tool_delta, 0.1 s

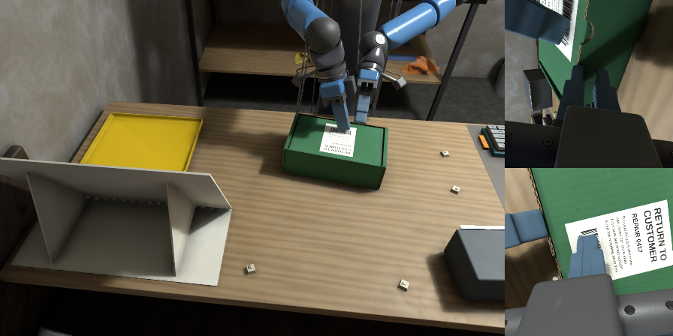R 222 593 755, 31 91 -28, -32 -17 -93, 0. L 274 614 797, -23 50 -83, 14 86 48, 14. Base. Camera 683, 0 70 71, 100 0 0

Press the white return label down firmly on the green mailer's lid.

R500497498502500500540 L499498498500500500526 B500500500
